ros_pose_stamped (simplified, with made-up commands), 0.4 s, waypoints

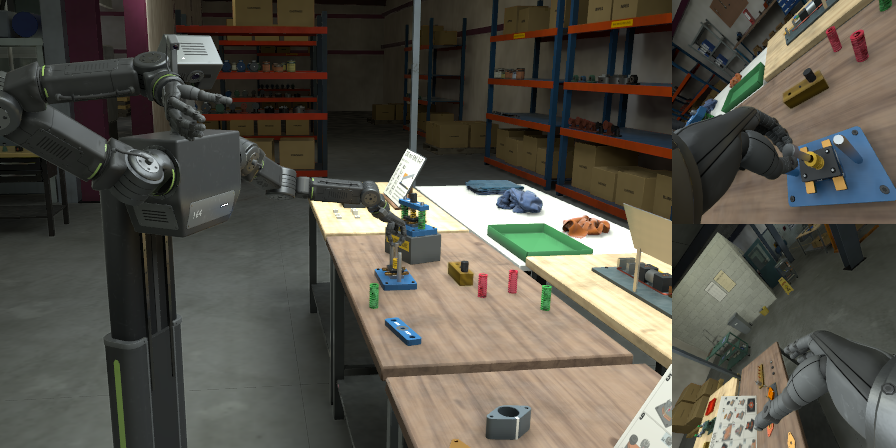R 381 -364 642, 96 14 -23, 6 -95 -30, 81, tips 13 -10 103, 18 89 104, 3 90 105, -11 90 102, -24 88 86. L 361 728 138, -1 2 -100, -64 -77 -1, 13, tips 13 -27 104, 19 -54 104, 7 -52 105, -9 -36 47, -18 -35 43. Base. Camera 1026 -1336 714, -38 89 -23, 92 39 0
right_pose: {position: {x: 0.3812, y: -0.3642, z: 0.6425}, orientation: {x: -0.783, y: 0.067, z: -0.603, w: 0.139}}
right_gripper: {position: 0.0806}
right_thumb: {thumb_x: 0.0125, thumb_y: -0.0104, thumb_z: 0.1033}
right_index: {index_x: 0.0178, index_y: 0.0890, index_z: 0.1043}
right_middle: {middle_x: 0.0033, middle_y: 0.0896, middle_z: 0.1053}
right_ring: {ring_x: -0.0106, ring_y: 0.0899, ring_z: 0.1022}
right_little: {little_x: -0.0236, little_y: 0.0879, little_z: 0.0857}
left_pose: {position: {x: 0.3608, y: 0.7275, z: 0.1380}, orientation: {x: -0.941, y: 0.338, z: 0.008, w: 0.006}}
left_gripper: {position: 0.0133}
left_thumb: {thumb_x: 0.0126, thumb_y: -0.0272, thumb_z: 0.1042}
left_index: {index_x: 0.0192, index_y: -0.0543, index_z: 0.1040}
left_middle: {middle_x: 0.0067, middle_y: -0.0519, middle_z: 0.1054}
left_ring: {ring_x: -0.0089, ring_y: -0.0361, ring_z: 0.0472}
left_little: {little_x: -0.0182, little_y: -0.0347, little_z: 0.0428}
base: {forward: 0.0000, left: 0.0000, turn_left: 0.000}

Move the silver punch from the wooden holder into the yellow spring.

right_pose: {position: {x: 0.3811, y: -0.3645, z: 0.6424}, orientation: {x: -0.783, y: 0.067, z: -0.603, w: 0.139}}
left_pose: {position: {x: 0.3629, y: 0.7268, z: 0.1347}, orientation: {x: -0.940, y: 0.338, z: 0.034, w: 0.010}}
left_gripper: {position: 0.0000}
left_thumb: {thumb_x: 0.0133, thumb_y: -0.0475, thumb_z: 0.0963}
left_index: {index_x: 0.0174, index_y: -0.0477, index_z: 0.1019}
left_middle: {middle_x: 0.0048, middle_y: -0.0373, middle_z: 0.0983}
left_ring: {ring_x: -0.0090, ring_y: -0.0364, ring_z: 0.0471}
left_little: {little_x: -0.0178, little_y: -0.0347, little_z: 0.0428}
